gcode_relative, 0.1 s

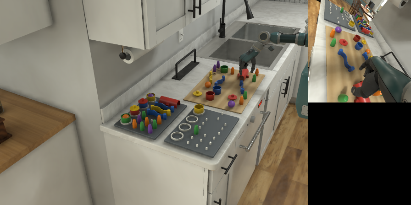R 473 -416 83, 1 0 -100, 65 76 1, 38, tips 15 11 124, 15 83 125, 6 43 74, -10 41 66, -22 39 59. Base. Camera -31 1332 955, 48 -71 -52, -84 -53 -5

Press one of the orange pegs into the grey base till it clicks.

G91 G1 X-5.1 Y-22.6 Z-0.4
